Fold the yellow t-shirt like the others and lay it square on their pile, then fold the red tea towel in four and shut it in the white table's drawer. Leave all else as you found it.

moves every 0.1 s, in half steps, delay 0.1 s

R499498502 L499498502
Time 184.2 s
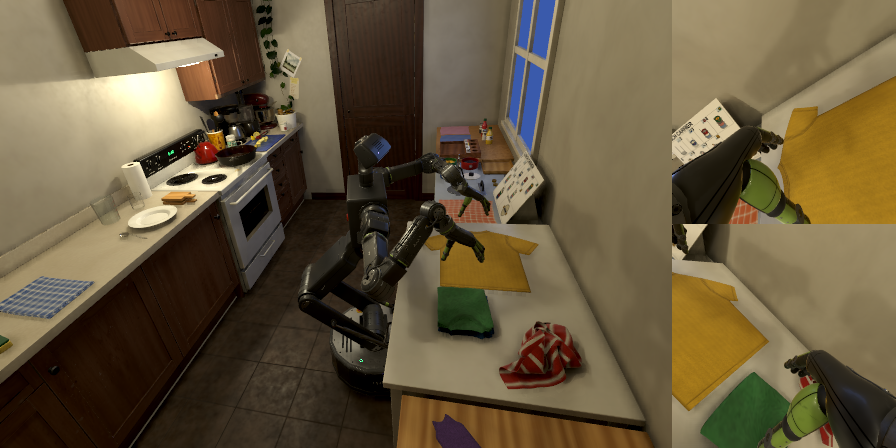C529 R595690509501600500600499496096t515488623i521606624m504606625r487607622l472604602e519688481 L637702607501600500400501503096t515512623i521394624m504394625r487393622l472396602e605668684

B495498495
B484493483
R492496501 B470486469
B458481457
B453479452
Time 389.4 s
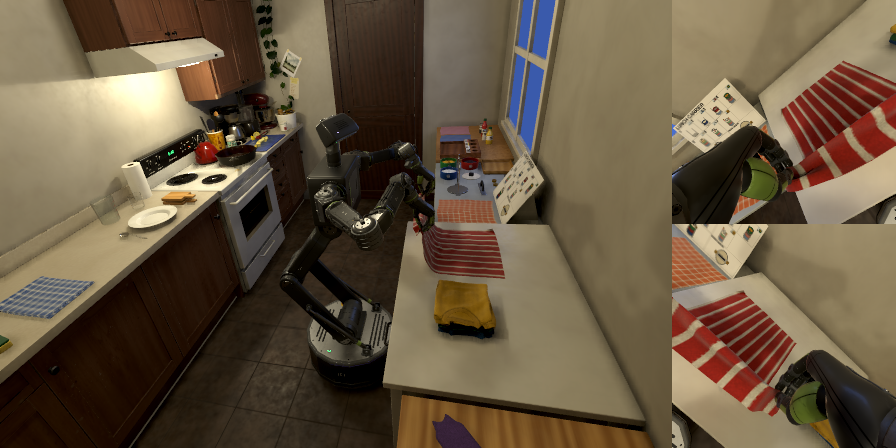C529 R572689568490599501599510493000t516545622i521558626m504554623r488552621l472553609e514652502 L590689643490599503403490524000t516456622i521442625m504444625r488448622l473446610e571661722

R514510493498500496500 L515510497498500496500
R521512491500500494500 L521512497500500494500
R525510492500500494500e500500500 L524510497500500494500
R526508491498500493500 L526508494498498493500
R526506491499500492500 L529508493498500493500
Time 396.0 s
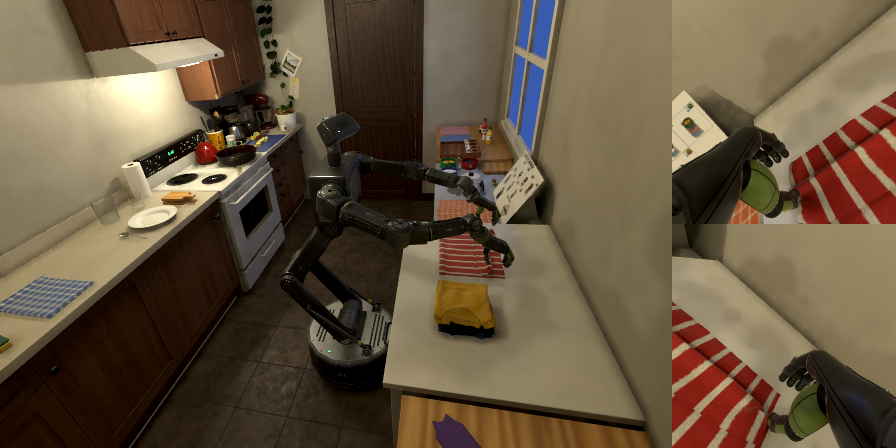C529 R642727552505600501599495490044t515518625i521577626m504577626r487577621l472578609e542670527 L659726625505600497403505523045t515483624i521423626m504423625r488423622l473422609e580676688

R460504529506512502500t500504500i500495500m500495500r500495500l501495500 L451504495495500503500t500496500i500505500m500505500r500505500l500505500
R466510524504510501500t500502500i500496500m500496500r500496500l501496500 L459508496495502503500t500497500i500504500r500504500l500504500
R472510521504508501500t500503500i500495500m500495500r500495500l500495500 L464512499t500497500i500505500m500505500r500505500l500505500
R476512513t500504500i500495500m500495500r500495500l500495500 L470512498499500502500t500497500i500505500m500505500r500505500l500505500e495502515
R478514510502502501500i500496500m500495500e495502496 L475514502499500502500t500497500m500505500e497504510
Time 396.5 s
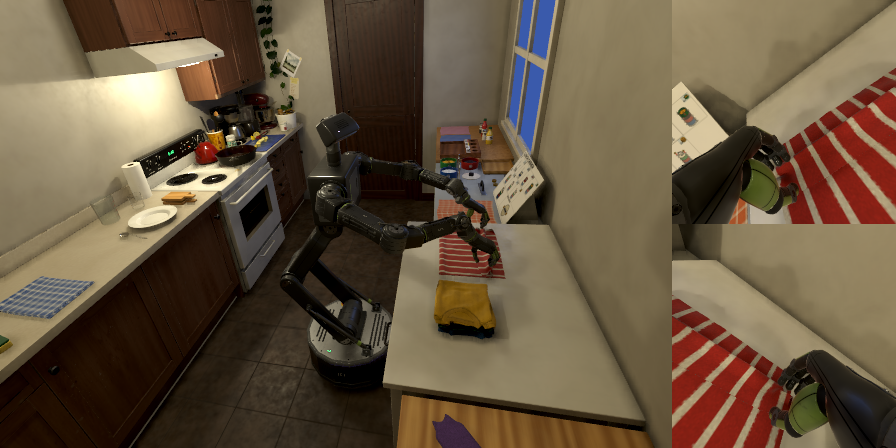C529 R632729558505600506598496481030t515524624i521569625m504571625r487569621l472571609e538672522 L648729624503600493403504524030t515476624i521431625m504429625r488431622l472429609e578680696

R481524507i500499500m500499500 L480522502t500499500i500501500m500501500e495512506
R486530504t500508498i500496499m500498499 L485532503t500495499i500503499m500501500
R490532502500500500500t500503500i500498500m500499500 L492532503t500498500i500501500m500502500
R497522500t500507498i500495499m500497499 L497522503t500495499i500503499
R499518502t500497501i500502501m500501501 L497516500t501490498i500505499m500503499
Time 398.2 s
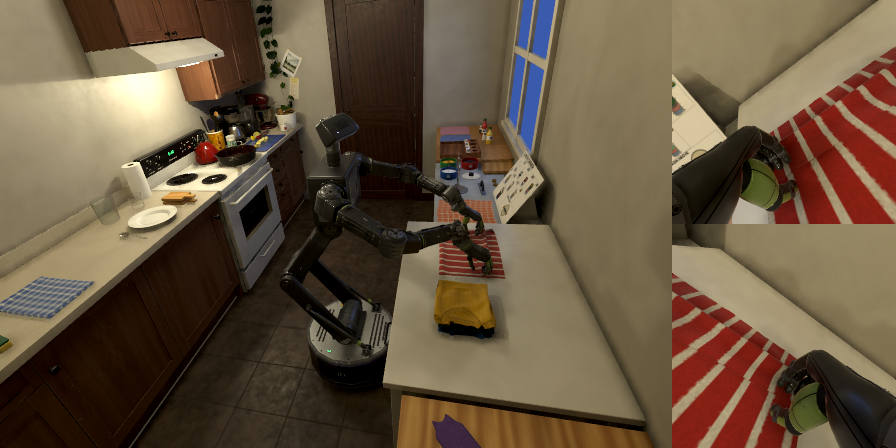C529 R629739559505600506598496480024t515527624i521567626m504566625r487568621l472570609e536677522 L645738624502600492403504524024t515472624i521433625m504434625r487432622l472430609e576684698

R506502500t500492500i500505500m500509501r500505500l500505500 L503506500t500511500i500495500m500488501r500496500l500496500
R506502500t500493500i500504500m500508501l500503500 L503506500t500510501i500496500m500490501r500497500l500497500
R504502498t500491500i500507500m500510501r500505500l500505500 L503506500500500503500t501512501i500493500m500488501r500495500l500495500
R504502498t500492500l500503500 L503506500t501512501i500494500m500490501
R504502498t500490500i500505500m500510501r500505500l500505500 L503506500t501514500i500494500m500489501r500495500l500495500
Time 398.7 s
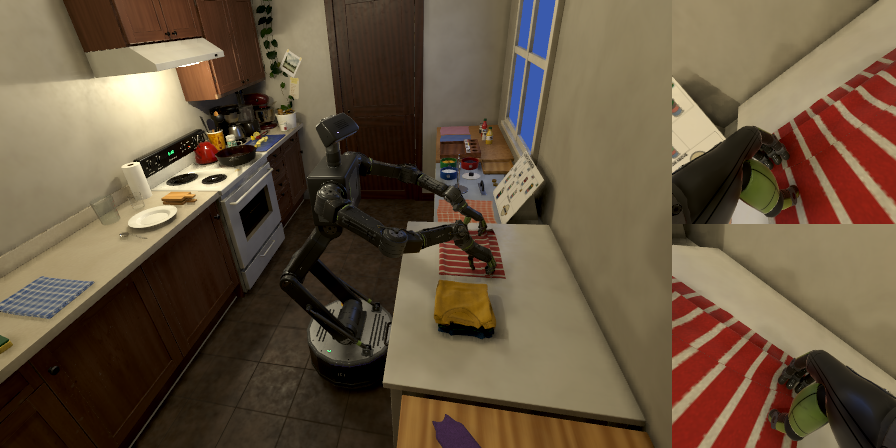C529 R631739559505600506598496480039t515520624i521573625m504574624r487574621l472576609e537677523 L646738624502600492403504524039t515480624i521426625m504424625r487426622l472424609e577684696

R503502500t500492500m500508501 L503508500t501513500i500498500
R503502500500500503500t500490500i500504500m500510501r500505500l500505500 L503508500t501514500i500497500m500490501r500495500l500496500
R504502498 L503508500
R506502500t500492500i500505500m500510500r500505500l500504500 L503508500t500512499i500496500m500490500r500495500l501496500
R504502498t500500501l500503500 L502508501l500496500
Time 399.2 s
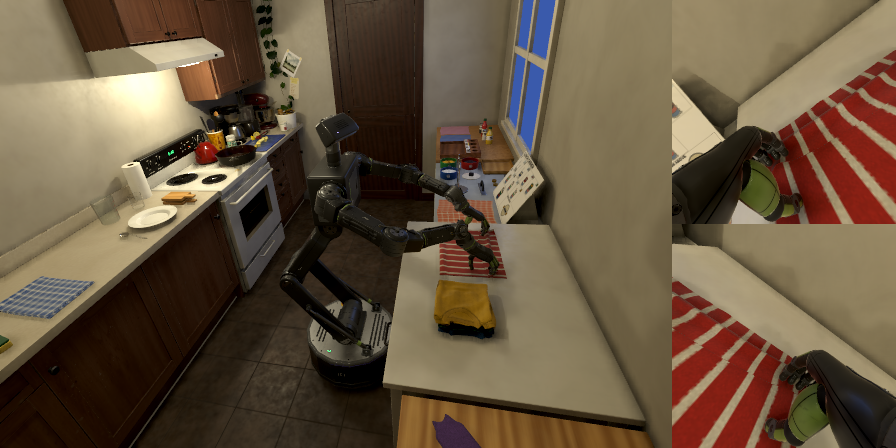C529 R632739559504600506598497480058t515508624i521580625m504583625r487581621l472583609e538677525 L648738624501600492403503524057t515490624i521420625m504416625r487420622l472418609e577684695

R504502498t500501501i500505500m500509501r500504500l500504500 L502508501t500511499i500496500m500491500r500495500l500495500
R504502498t500502500 L503508500t500510500
R504502498t500499500i500504500m500509501r500505500l500504499 L503508500t500508500i500501500r500501500l500502500
R504504498t500497500 L502508501500500503500t500502500i500501500m499499501r500501500l500501500
R504504498 L500508500t500499500i500497500m500502501r500497500l500497500
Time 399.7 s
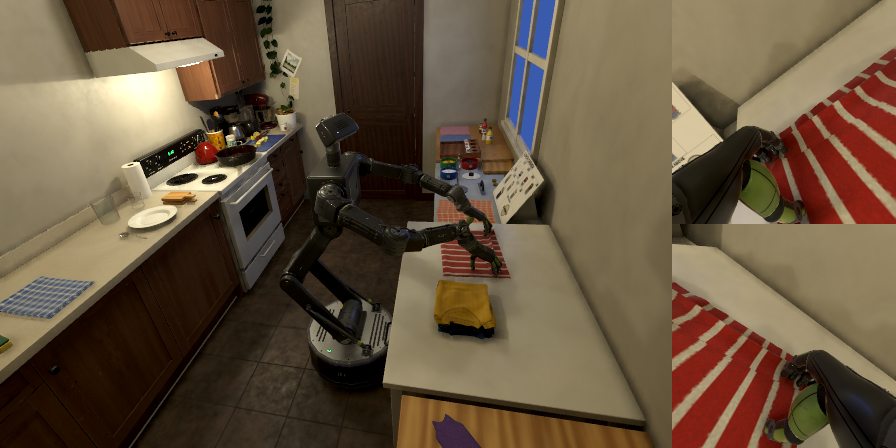C529 R634739558504600506598497480065t515508624i521586626m504590625r487586621l472588609e539677526 L650738623501600492403503524071t515498624i521415625m504409625r487414622l472413609e577683693

Rt500497500m499504501 Lt500496501i500501500r500503500l500502500
Rm499505501 Lt500491501i500505500m500502501
Rt500503500i500498500m499500500r500496500l500496501 Li500506500
Rt501509500i499496500m500497500 L497508503t500494500i500503500
Rt501513500i499494500m500496500 Li500501500m500502500r500502500l500502500
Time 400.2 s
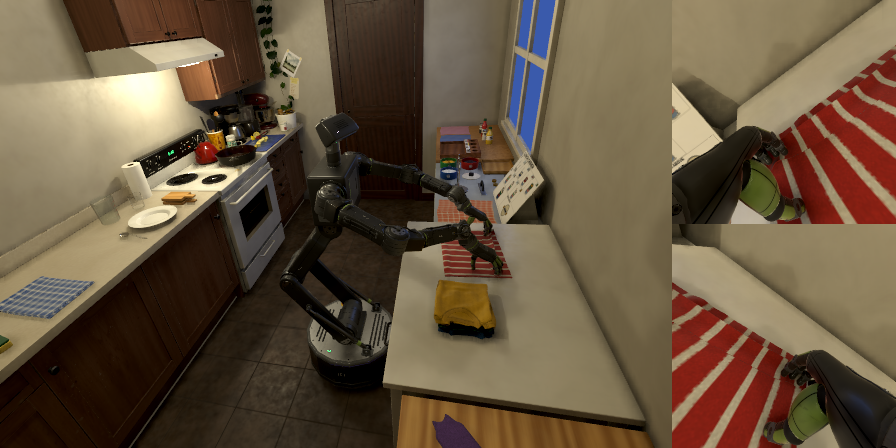C529 R635739558504600506598497480069t515506625i521587625m504593625r487588621l472589609e540677526 L650738623501600492403503524064t516494625i521419625m504411625r488418622l472417609e577683692

Rm500496500r500497500 Li500501500m500503500r500503500
Rt500506499i500496500m500495500r500496500l501497500 Lr500503500l500503500
Rt500503499i500496500m500494500r500494500l501495500 L496508502i500502500r500503500
Rm500494501r500494500l500494500
Rt499500500m500495500r500495500 Ll500501500
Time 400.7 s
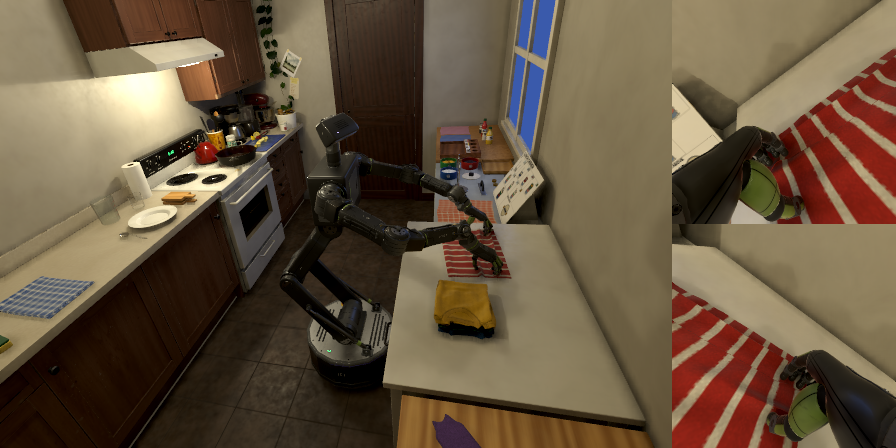C529 R635739558504600506598497480052t516517624i521580625m504588625r487582621l473583609e540677526 L650738623501600492403503524061t516492624i521420625m504412625r488421622l472419609e578683693

Rm500496500r500496500l500497500 Lm500502501
Ri500499500l500498500 Lt499499500
Rl500498500 Lr500501500
Rm500497501r500499500 Ll500501500
Rr500499500l500499500 Lr500501500
Lt500499500
R497504500500502500500t500497500i500502500m500499500r500502500l500502500 L496508502502500501500t499500500i500498500m500501500r500499500l500498500
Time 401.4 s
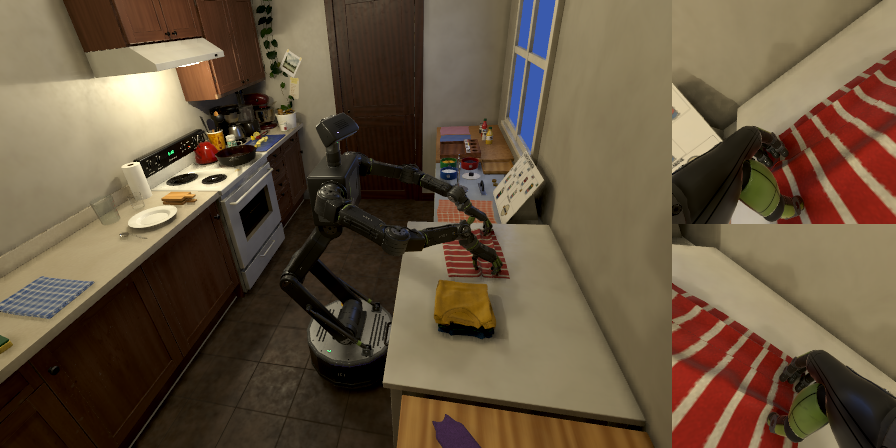C529 R635739558504600506598497480049t515517624i521578626m504584625r487576621l472578609e540677526 L650738623501600492403503524060t515492624i521421625m504413625r488422622l472421609e578683693

R497504500500502497500t500496500i500503500m500499500r500504500l500504500 L499508502501500498500t500501500i500495500m499500500r500494500l500493500
R500504500t500486500i500513500m500508500r500516500l501513499 Lt500506500i500488500m500495500r500486500l500486498
R501504498t500495500i500504500m500500501r500507500l500508500 L502508501t500501500i500493500m500498500r500491500l501491499
R503504500t500483500i500513500m500512500r500515500l500513497 L503508500t500509500i500489500m500491500r500488500l501492498
R503504500t500491500i500502500m500504500r500502500l500503500 L503508500t499505500i500497500m500495501r500496500l501500500
